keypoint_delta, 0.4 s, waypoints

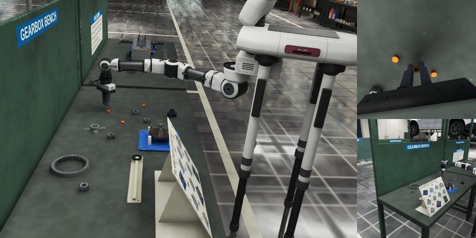R -354 750 1837, 0 100 1, -76 0 66, 17. Base. Camera 786, 3 41 91, 100 -7 0

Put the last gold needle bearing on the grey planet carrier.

R543423457497501504505501497 B500500500
